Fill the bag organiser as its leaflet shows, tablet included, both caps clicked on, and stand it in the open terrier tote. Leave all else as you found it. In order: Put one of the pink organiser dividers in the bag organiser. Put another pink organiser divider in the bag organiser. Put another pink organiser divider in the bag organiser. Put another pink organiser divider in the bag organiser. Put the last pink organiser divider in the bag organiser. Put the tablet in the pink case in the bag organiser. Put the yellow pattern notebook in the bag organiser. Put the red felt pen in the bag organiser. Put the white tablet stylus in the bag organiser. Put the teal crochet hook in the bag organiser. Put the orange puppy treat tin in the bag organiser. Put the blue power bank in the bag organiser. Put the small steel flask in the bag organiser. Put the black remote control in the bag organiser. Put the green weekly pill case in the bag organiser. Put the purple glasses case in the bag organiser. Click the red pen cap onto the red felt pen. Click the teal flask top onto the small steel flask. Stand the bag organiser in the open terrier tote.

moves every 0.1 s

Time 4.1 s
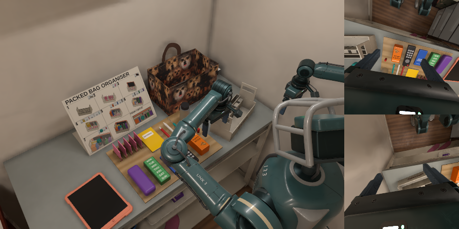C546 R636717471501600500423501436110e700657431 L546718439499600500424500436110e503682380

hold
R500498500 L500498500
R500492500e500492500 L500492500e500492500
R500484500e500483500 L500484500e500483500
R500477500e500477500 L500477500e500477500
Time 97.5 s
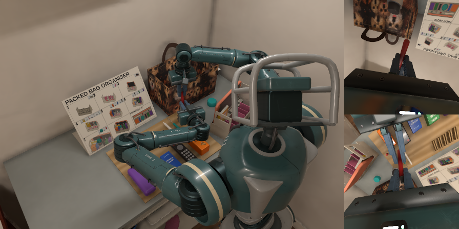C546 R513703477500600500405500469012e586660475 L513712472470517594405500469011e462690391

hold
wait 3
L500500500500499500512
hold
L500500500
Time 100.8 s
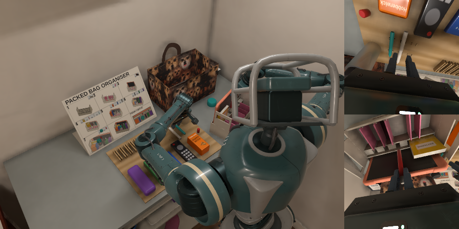C546 R580732507466591525439499421012e665676460 L505758478482596520423499436023e479701401

hold
R500502500
hold
hold
R502504500502500502500 L499508502
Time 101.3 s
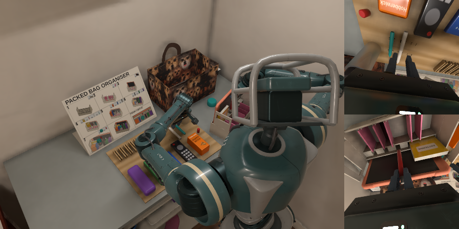C546 R580733507466590526439499421012e665677460 L505758478482596520423499436023e479701401

R503509499504500503500 L497517504501500500500
R502513499503500503500 L497521504
R499514500 L497519504
R499513501 L499512503
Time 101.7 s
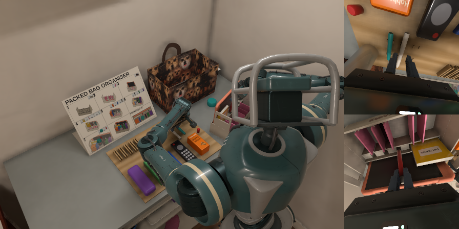C546 R580738507463588529439500421012e667678458 L503766480482596520423499436023e482704401

R499511501
R500507500
L500500499
hold
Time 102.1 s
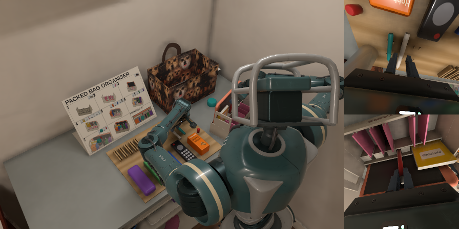C546 R580741507463588529439500421012e666678459 L504767480482596520423499437023e482704401

hold
R500507500 L498507501
R500516500e497499504 L497514503500499500500
R500523500 L497517503
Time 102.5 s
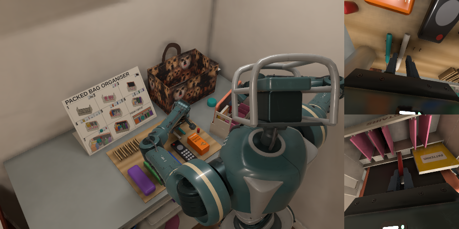C546 R580745507463588529439500421012e666678459 L503771481482596520423499436023e483706401

R499523501 L498515503500500499500
R500522499499500500500 L499509502
R500517500
R500510500 L500500500
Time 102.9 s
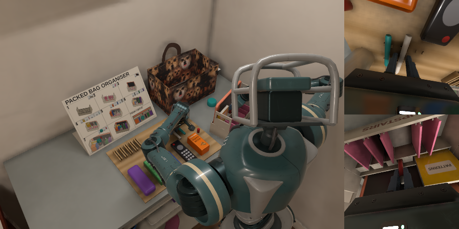C546 R580753507463589528438500421012e664680461 L502774481483596520423500436023e485707401

hold
hold
hold
R500500500500500500512 L500500500500500500476
hold
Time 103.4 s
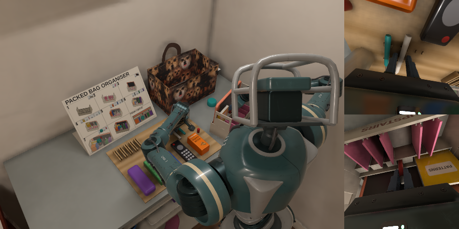C546 R580754507463589528438500421012e663680461 L502774481483596520423500436023e485707401

hold
hold
hold
hold
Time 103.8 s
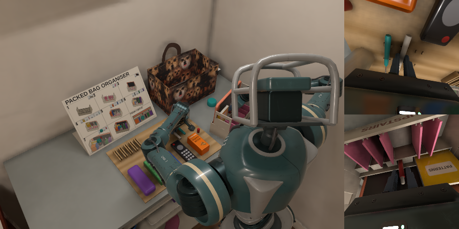C546 R580754507463589528438500421024e663680461 L502774481483596520423500436011e485707401

hold
hold
R501498499 L500498500
R505488496 L500485500501500501500
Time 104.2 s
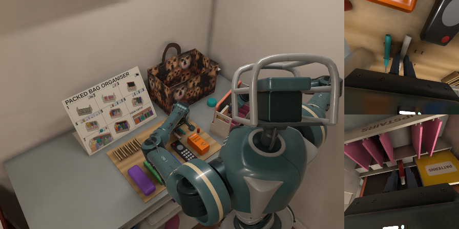C546 R580753507463589528438500421024e664680461 L502774481483596520423500436011e485707401

R509477494 L501470499504501503500e485487498
R509475493 L503459497512504507500e474485491
R506478495 L506454494520507511500e468486485
R500476496499500499500 L508450492526509514500
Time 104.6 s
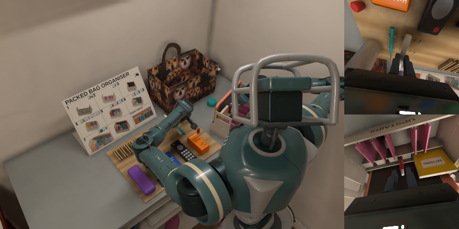C546 R583744504463589528439500421024e668677457 L504758480476590537420503441011e475702398

R494471497499501499500 L510448491528509516500
R491472497499502499500 L511447491529509516500
R492477497499502499500 L512446490529510516500e484487491
R485474495497504498500 L512445490530510516500e487487493
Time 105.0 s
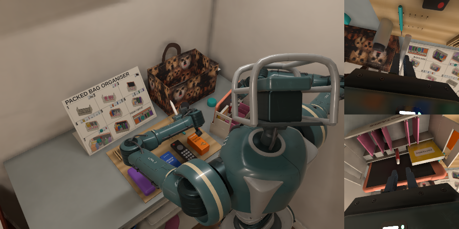C546 R581733503465590528437499422024e667676457 L508736476466560572411505454011e466697392

R475466491496506497500 L512445490529510516500e490487495
R462463486494508496500 L510452490526508514500e493491496
R453464482493510494500 L509460492521507512500e496493498
R448465480492512494500 L506476495513504507500e498496499
